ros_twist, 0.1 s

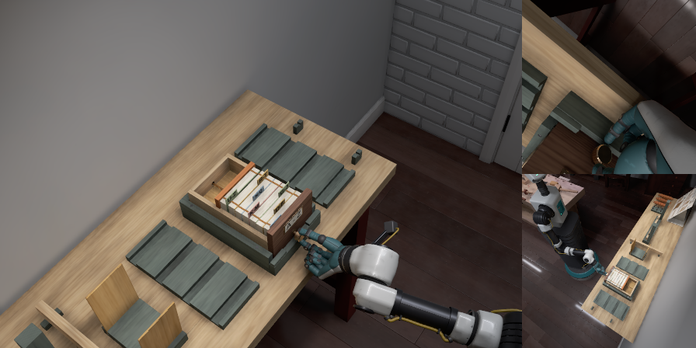R 544 -378 919, 95 -30 0, -1 -3 -100, 16, tips 16 25 124, 15 69 126, 7 43 69, -10 41 61, -22 39 55. Base. Camera 305 369 2123, 26 -58 -78, -94 -34 -6

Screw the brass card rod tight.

twist: {linear: {x: 0.000, y: -0.004, z: 0.004}, angular: {x: -1.76, y: 0.52, z: -0.01}}
gripper: {position: 0.016}
thumb: {thumb_x: 0.000, thumb_y: 0.000, thumb_z: 0.000}
index: {index_x: 0.000, index_y: 0.000, index_z: 0.000}
middle: {middle_x: 0.000, middle_y: -0.005, middle_z: -0.016}
ring: {ring_x: 0.000, ring_y: 0.000, ring_z: 0.000}
little: {little_x: 0.000, little_y: 0.000, little_z: 0.000}
cmd_vel: {linear: {x: 0.000, y: 0.000}, angular: {z: 0.00}}
